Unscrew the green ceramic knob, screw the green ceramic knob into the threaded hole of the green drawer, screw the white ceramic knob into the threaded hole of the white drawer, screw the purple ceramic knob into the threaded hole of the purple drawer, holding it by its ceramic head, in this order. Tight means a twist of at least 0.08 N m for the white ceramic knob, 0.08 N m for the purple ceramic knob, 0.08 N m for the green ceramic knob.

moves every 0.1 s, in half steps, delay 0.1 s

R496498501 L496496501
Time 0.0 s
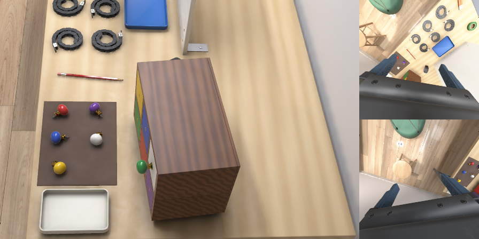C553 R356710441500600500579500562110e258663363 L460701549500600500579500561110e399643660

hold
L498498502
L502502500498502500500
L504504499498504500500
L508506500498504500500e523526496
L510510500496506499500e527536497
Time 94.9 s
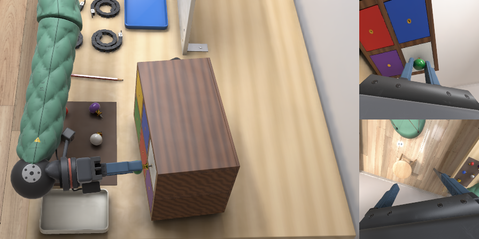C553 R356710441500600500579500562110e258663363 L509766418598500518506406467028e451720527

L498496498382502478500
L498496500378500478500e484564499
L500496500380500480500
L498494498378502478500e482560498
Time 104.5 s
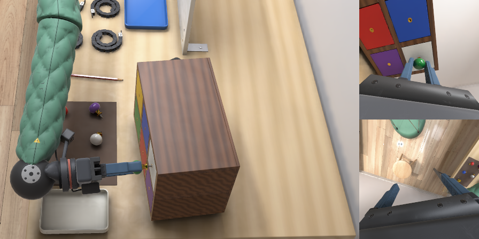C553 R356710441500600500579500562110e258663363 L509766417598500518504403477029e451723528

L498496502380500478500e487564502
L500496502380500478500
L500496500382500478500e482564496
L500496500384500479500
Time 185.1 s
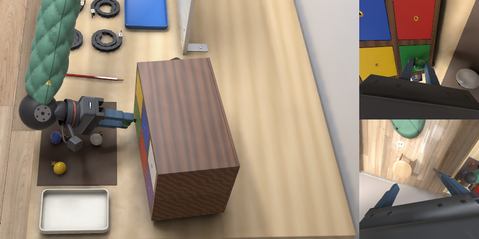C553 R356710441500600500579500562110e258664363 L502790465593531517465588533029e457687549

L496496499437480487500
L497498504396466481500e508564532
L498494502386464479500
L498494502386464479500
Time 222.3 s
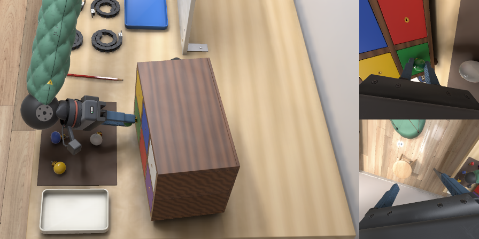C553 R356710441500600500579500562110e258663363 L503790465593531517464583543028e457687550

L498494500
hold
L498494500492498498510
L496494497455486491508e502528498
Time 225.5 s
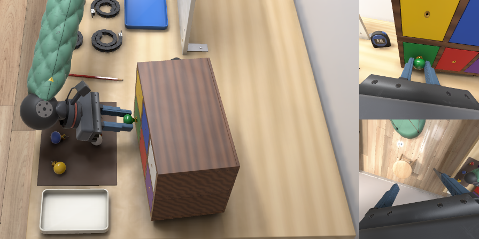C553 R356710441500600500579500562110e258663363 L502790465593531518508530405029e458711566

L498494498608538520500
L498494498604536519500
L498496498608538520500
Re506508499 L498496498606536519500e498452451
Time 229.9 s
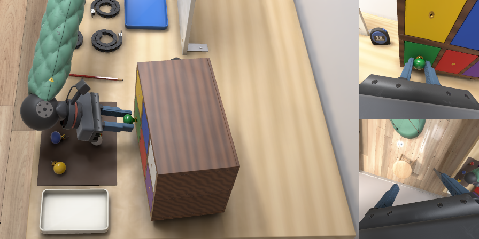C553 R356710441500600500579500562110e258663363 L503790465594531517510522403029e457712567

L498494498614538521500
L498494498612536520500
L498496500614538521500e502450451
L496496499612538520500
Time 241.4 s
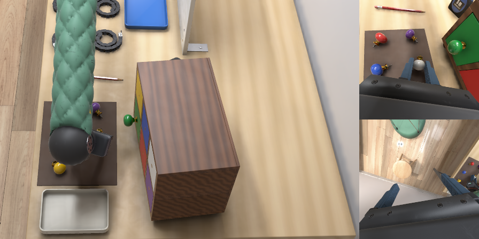C553 R357710441500600500579500562110e258662363 L483796458524575562595497468028e456700539

L524428429483546472500
L531430416482552468500e493460474
L531438416482554466500
L531442415485554462500
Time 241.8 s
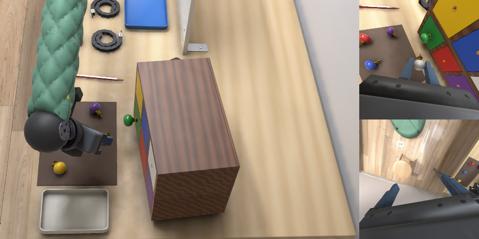C553 R356710441500600500579500562110e258663363 L489782443556573540576474441028e455691538

L533442415485554462500
L535448417485552462500e495484476
L540450422487550461500e495488483
L544456433489542465500e498504489
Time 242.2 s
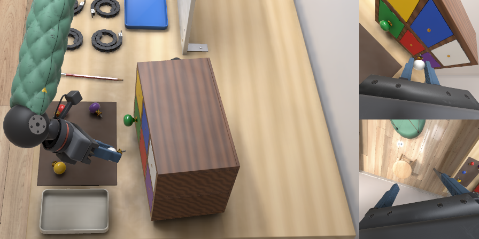C553 R356710441500600500579500562110e258663363 L497771425583556506539451422028e454685537

L544468452491532472500e504538501
L529482475495518485500
hold
hold
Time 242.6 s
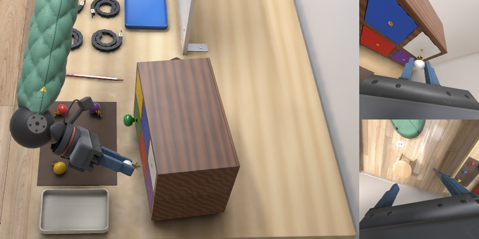C553 R356710441500600500579500562110e258663363 L504766416590542487516443419028e455688539

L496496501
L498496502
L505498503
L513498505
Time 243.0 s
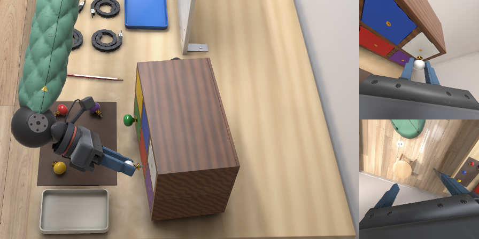C553 R356710441500600500579500562110e258663363 L505766416590542487515442420028e455688539

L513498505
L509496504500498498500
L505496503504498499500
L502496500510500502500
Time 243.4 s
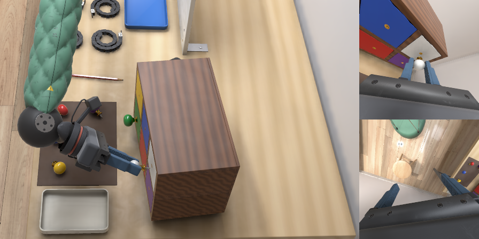C553 R356710441500600500579500562110e258663363 L508766417590541487515442420028e455689540

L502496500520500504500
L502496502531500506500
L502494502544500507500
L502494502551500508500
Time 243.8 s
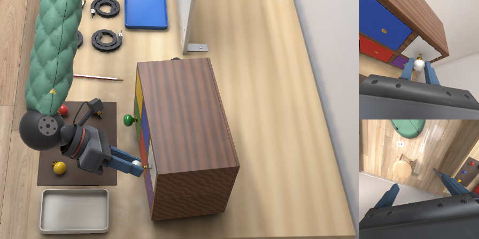C553 R356710441500600500579500562110e258663363 L509767417588547495517459411028e454686534

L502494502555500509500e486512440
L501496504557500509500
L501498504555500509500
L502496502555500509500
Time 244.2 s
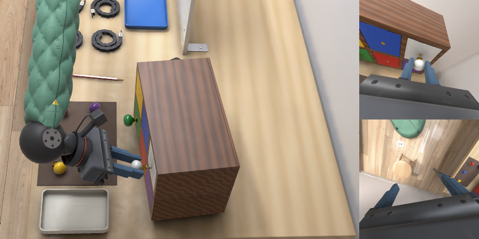C553 R356710441500600500579500562110e258663363 L509767417585551515518499402028e451685523

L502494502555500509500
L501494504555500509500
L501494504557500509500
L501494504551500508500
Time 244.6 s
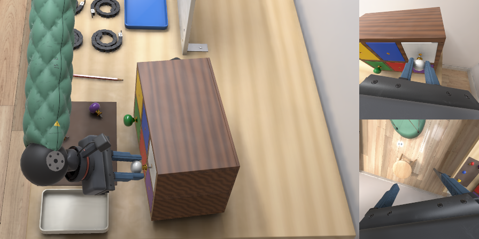C553 R356710441500600500579500562110e259663363 L509767417581547536517540410028e446685510

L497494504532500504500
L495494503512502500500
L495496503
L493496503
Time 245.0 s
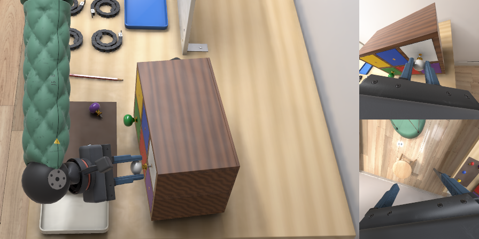C553 R356710441500600500579500562110e259663363 L509766418580541544515557419028e444685507

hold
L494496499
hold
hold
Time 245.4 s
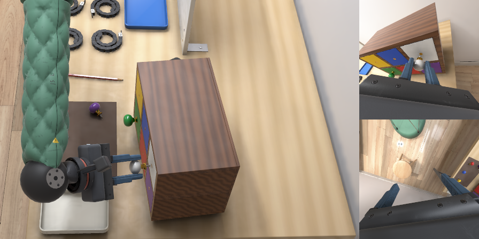C553 R356710441500600500579500562110e258663363 L508766418580541544515557419028e444685506

L494494501505512476500e493520482
L490490498502522458500e498528489
L488494498473516460500
L490496500440504474500
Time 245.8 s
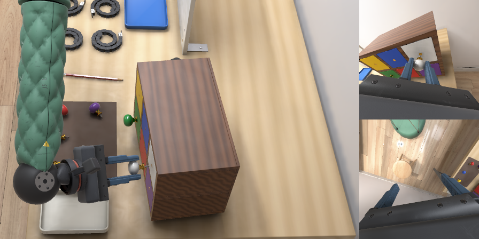C553 R356710441500600500579500562110e259663363 L507766417590526535517553417028e446687509

L492496500424500483500
L492496500419500486500
L494496501419502486500e518532542
L496496501420500484500
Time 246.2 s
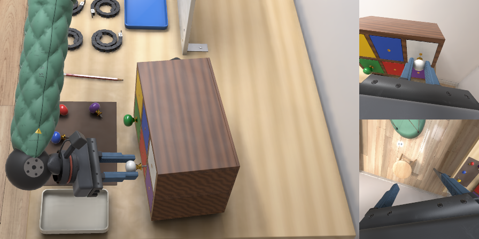C553 R356710441500600500579500562110e258663363 L506766417594529520521498402028e451691521

L496496499420500484500
L496496499423500487500
L498496502453502491500
hold
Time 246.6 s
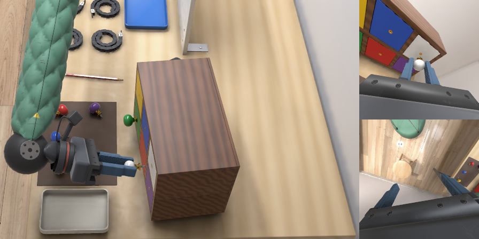C553 R356710441500600500579500562110e258663363 L505766417596526504518445419028e454698531

L496496499498500500500
hold
L494496499
L480496498e493504472
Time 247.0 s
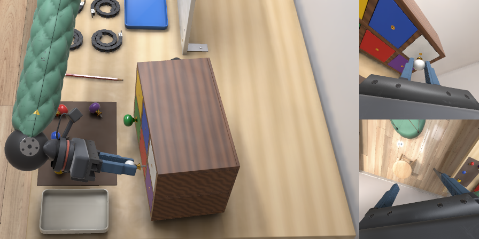C553 R356710441500600500579500562110e258663363 L505766417597526503518443420028e454698531

L468496496500498498500
L488494498
L514496503500498500500
L519496506
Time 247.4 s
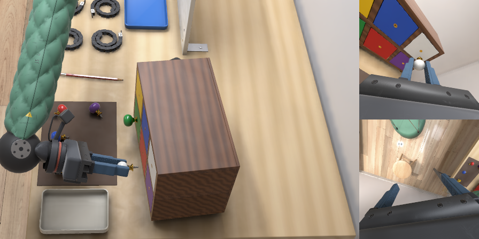C553 R356710441500600500579500562110e258663363 L503766416597525504518443420028e454697530

hold
hold
hold
hold
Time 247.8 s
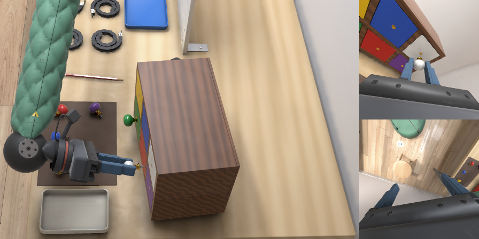C553 R356710441500600500579500562110e258663363 L505766417597525504518442420028e454698530

L506496501
L514496503
L513496505
L507496504
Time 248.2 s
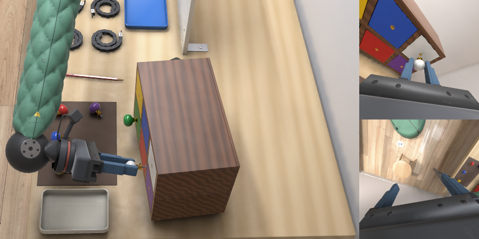C553 R356710441500600500579500562110e258663363 L507766417597525504519443420028e454698531

L505494503504502501500
L504494501510502502500
L502494500520500504500
L500496500532498504500
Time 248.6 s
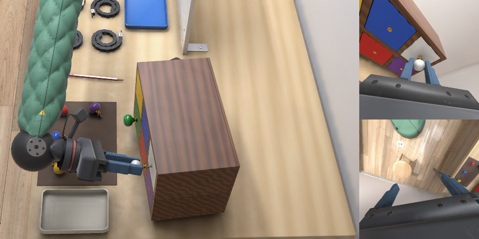C553 R356710441500600500579500562110e258663363 L509766417596526505518447417028e454697530

L502496500544500507500e487490454
L502494500551500508500
L502494500557500509500
L502494500555502509500
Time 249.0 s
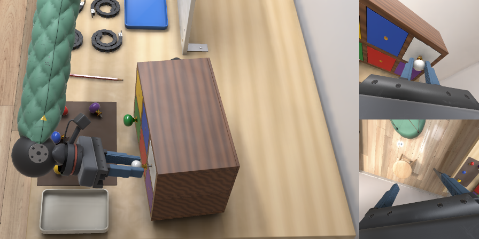C553 R356710441500600500579500562110e258663363 L509766417595529515522478405028e452693523

L502494500555502509500e479492441
L502496502557502509500
L500496500555502509500
L500496500555502509500
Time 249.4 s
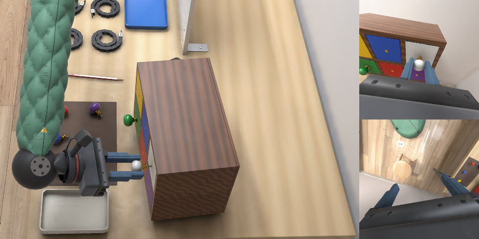C553 R356710441500600500579500562110e258663363 L509766417593528525522515404028e449690516

L502496500555502511500
L500496500553502511500
L498496500533502507500e488528467
L496496499
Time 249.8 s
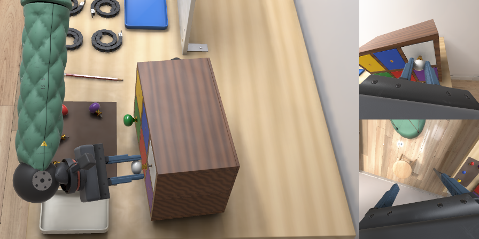C553 R356710441500600500579500562110e259663363 L509766417591522536519556419028e445689507

L494496501502502500500
L492496500e495520485
Le495520485
hold
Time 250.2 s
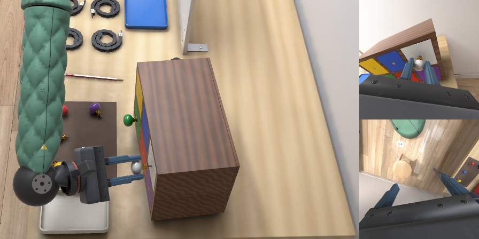C553 R356710441500600500579500562110e258663363 L509766417591521536518557420028e446690508

L494496499
hold
L494496499504502501500
L496494499523512498500
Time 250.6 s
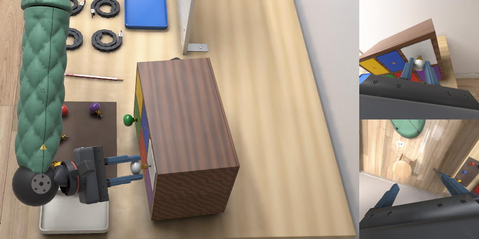C553 R356710441500600500579500562110e258663363 L509766417591521536518558421028e446690508

L496494497544520496500e492514480
L498494498556524497500e501534496
L498494498556522497500e505540507
L500494500556524497500e508540510
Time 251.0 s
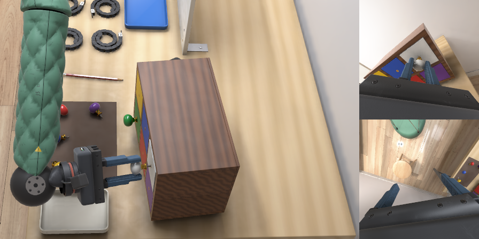C553 R356710441500600500579500562110e258663363 L509766417595509529511580441028e446691508

L500494500557522499500e510538520
L500496500556514503500
L500496500560506508500e496516489
L500496500561502510500e495518485
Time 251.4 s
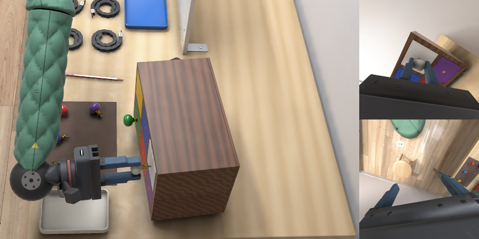C553 R356710441500600500579500562110e258662363 L509766417598500518503599483028e448695513

L500496500549500510510
L500496502490500498508
L500494502422500484500
L500494502388500480500
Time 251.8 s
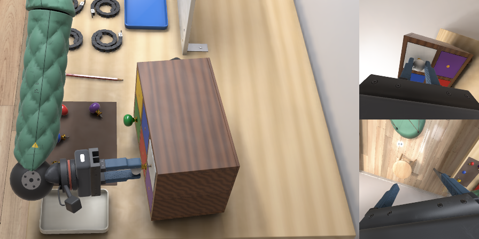C553 R356710441500600500579500562110e259663363 L509766417598500518504597478038e449698516

L499494504380500478500
L497494505382500478500
L495496503380500478500e500564512
L495496503384500477500
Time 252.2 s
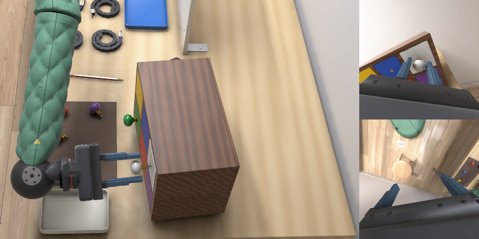C553 R356710441500600500579500562110e258663363 L509765417598501518516543411036e451711523

L496496501386500477500
L495498503382500476500
L498498502384500477500e491564504
L496498501382500476500
